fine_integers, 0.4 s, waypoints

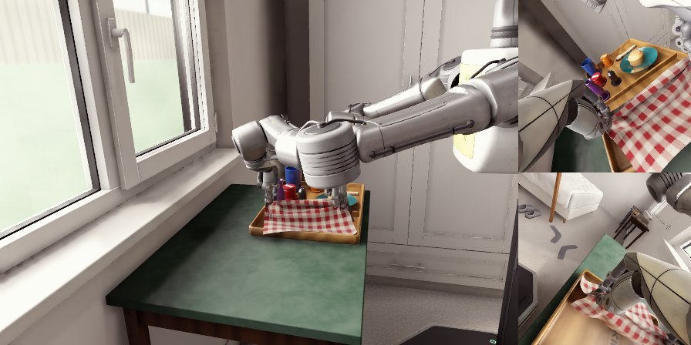R 430 52 839, 0 1 -100, 2 100 1, 0, tips 17 39 133, 25 53 135, 5 49 134, -11 47 60. L 634 48 839, -1 0 -100, 2 100 0, 0, tips 18 -48 132, 26 -60 136, 6 -56 134, -11 -47 60. Base. Camera 358 1071 1242, 27 -92 -29, -96 -27 -5
42979,5152,83916,241,31401,95,0,1680,3943,13317,2484,5264,13521,540,4910,13440,-1076,4701,6029,63419,4822,83937,-368,-31350,-41,0,1827,-4763,13185,2628,-6028,13581,581,-5571,13437,-1067,-4652,6034,0,0,0

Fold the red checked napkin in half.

42870,944,79746,45,31465,33,0,1774,5489,12794,2199,4212,13072,544,4164,12987,-1075,4708,6032,63330,641,79758,-126,-31435,94,0,1843,-6013,12602,2345,-4821,13084,600,-4757,12914,-1101,-4586,6123,-4,-15,-2
